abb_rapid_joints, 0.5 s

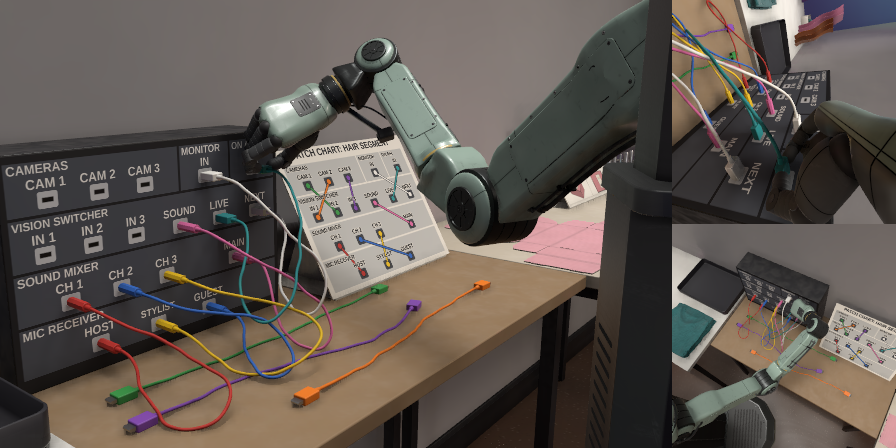R joints -36 43 85 54 -96 -106, 528 550 1035, 34 63 -69, -86 51 4, 7, tips 24 38 129, 24 72 131, 8 54 75, -13 52 67. Torso joints 580. Base. Camera -597 243 1205, 96 15 -22, 16 -99 0
MoveAbsJ [-36.3,43.1,84.8,53.5,-95.8,-106.3], vmax, fine, tool0;
g_MoveTo 6.6;
Set_thumb [23.5,37.6,128.5];
Set_index [23.9,72.4,130.8];
Set_middle [8.1,54.3,74.6];
Set_ring [-13.5,52.4,66.6];
Set_torso [580.0];
Set_base [0.0,0.0,0.0];

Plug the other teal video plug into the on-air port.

MoveAbsJ [-36.7,43.9,82.6,53.1,-94.7,-107.1], vmax, fine, tool0;
g_MoveTo 0.0;
Set_thumb [24.6,57.2,119.7];
Set_index [28.7,52.9,118.2];
Set_middle [8.1,54.3,75.6];
Set_ring [-13.4,52.0,67.0];
Set_base [0.2,0.0,0.0];
